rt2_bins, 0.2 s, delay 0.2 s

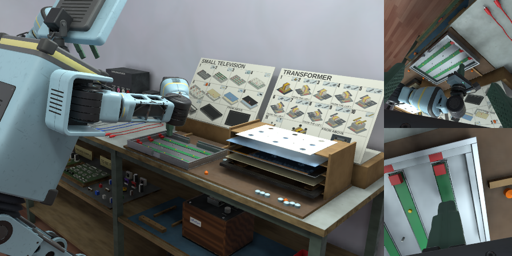R 594 -51 852, -2 1 -100, 100 -1 -2, 0. L 368 191 1173, 17 -45 -88, 86 50 -9, 110. Base. Camera -547 -1266 1353, 70 66 -28, 69 -72 3

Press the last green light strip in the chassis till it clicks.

0 127 104 126 128 127 128 255 128 128 128 128 128 128 0 128 128 128
